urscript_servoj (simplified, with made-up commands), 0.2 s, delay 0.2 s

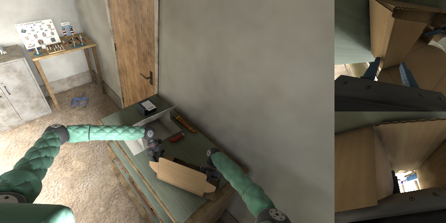R joints 74 26 -104 69 110 -105 -146, 746 -162 44, -72 -14 -68, 18 -98 0, 2. L joints 59 45 -78 95 116 -68 -145, 703 119 102, -36 -66 -66, 14 -74 66, 51. Torso joints 898. Base. Camera 166 -212 1135, 64 36 -68, 53 -85 4
right: servoj([1.2980, 0.4452, -1.8209, 1.2118, 1.9213, -1.8252, -2.5431])
right: rq_move(250)
left: servoj([1.0224, 0.7897, -1.3697, 1.6513, 2.0235, -1.1949, -2.5356])
left: rq_move(138)
set_torso([0.898])
set_base([0.000, 0.000, 0.0000])

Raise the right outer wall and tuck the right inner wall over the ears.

right: servoj([1.2846, 0.4338, -1.8233, 1.1853, 1.9408, -1.8455, -2.5484])
right: rq_move(255)
left: servoj([1.0991, 0.7405, -1.4470, 1.6315, 1.9291, -1.2956, -2.3681])
left: rq_move(145)
set_torso([0.897])
set_base([0.000, 0.000, -0.0004])
